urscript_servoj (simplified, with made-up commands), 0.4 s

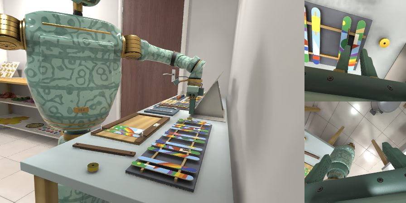R joints 124 52 -93 81 -130 138 158, 529 -355 324, 0 0 -100, 0 -100 0, 110. L joints 116 105 -119 125 109 -97 91, 308 472 66, 0 -1 -100, -64 77 -1, 22. Torso joints 273. Base. Camera 946 -106 240, -86 48 -16, 48 87 5
right: servoj([2.1698, 0.9101, -1.6221, 1.4204, -2.2714, 2.4135, 2.7608])
right: rq_move(0)
left: servoj([2.0258, 1.8411, -2.0694, 2.1779, 1.9009, -1.6999, 1.5853])
left: rq_move(204)
set_torso([0.273])
set_base([0.000, 0.000, 0.0000])

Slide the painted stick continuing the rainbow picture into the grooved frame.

right: servoj([2.1703, 0.9114, -1.6219, 1.4224, -2.2714, 2.4139, 2.7611])
left: servoj([2.0105, 1.7947, -2.1201, 2.1005, 1.8563, -1.6121, 1.5313])
set_base([0.000, 0.000, -0.0002])
